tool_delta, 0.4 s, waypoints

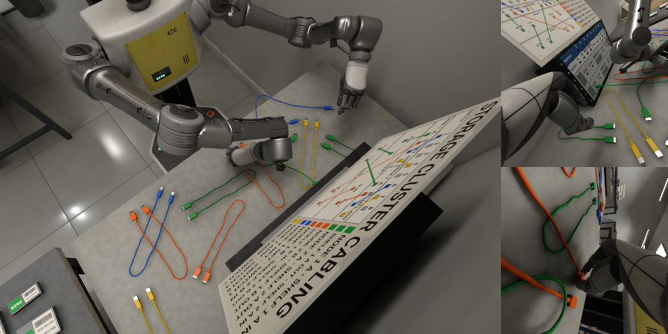R -68 923 438, -33 71 62, -88 0 -47, 2, tips 17 39 134, 18 67 137, 7 47 76, -11 43 68. L 300 750 527, -8 97 -24, 11 25 96, 14, tips 15 -29 134, 16 -73 135, 7 -47 80, -11 -44 71. Base. Camera 941, -1 93 38, 100 1 0

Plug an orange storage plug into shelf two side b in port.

R487500488500500501498t501512496i502481494m500500496r500501495 L500500500501499500501t500500500i500500500m500500500r500500500 B500500500
